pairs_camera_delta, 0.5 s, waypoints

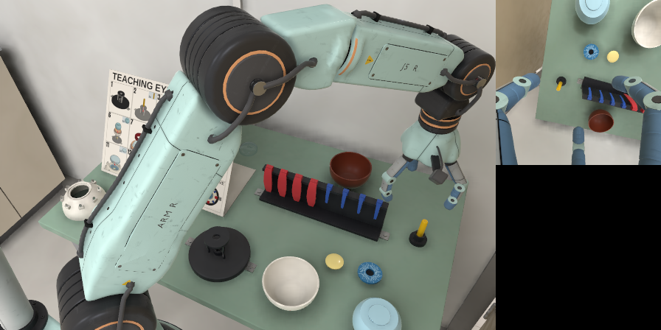R 312 40 765, 5 72 69, -75 -43 50, 102, tips 0 -63 146, 49 29 147, -49 29 147. Base. Camera 1646, -6 -72 -70

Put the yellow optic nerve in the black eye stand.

position x=+65 y=+29 z=+94 rotation rx=+0.8 ry=+8.6 rz=+7.7 grip=-39 thumb thumb_x=+0 thumb_y=+17 thumb_z=+0 index index_x=-19 index_y=-11 index_z=+0 middle middle_x=+19 middle_y=-11 middle_z=+0 | base forward=+0 left=+0 turn_left=+0.0
